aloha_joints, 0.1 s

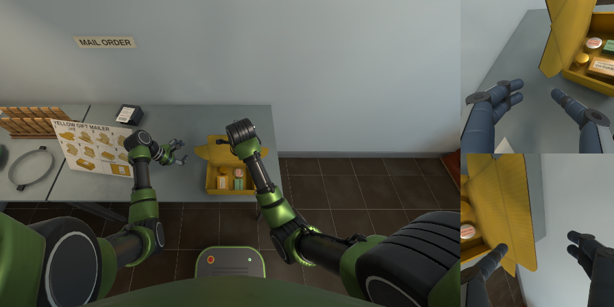R joints -26 9 105 -5 -105 26, 591 -33 334, 77 -1 -64, 64 -1 77, 91, tips 0 -54 146, 12 54 147, -12 54 147. L joints 16 9 87 33 -107 -4, 577 222 230, 58 -40 -70, -80 -40 -44, 42, tips 0 30 146, 12 -29 147, -12 -29 147. Torso joints 827. Base. Head 0 60. Camera 101 1 1036, 50 0 -87, 0 -100 0
[0.274, 0.149, 1.518, 0.583, -1.870, -0.070, 0.33, 0.000, 0.030, 0.146, 0.012, -0.029, 0.147, -0.012, -0.029, 0.147, -0.458, 0.164, 1.833, -0.083, -1.836, 0.446, 0.72, 0.000, -0.054, 0.146, 0.012, 0.054, 0.147, -0.012, 0.054, 0.147, 0.827, 0.000, 0.000, 0.000, -0.002, 1.048]

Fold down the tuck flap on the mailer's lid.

[0.274, 0.149, 1.518, 0.583, -1.871, -0.070, 0.33, 0.000, 0.030, 0.146, 0.012, -0.029, 0.147, -0.012, -0.029, 0.147, -0.455, 0.170, 1.821, -0.078, -1.838, 0.445, 0.64, 0.000, -0.051, 0.146, 0.012, 0.050, 0.147, -0.012, 0.049, 0.147, 0.827, 0.000, 0.000, 0.000, -0.002, 1.048]
